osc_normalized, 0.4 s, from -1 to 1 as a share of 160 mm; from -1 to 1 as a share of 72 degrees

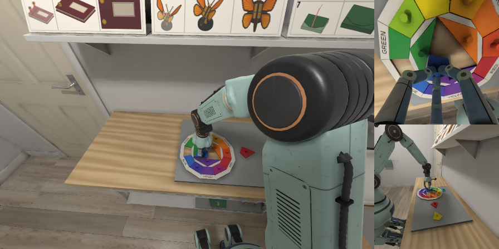R 421 75 63, 2 -7 -100, -84 -55 2, 7, tips 0 -9 146, 11 6 146, -11 6 147. Base. Camera 55 200 660, 68 -9 -72, -13 -99 0

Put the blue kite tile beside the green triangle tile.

[0.004, -0.001, -0.049, -0.005, 0.015, -0.021, 1.00, 0.000, -0.007, 0.002, 0.000, 0.000, 0.000, 0.007, 0.012, -0.006, 0.000, 0.000, 0.000]
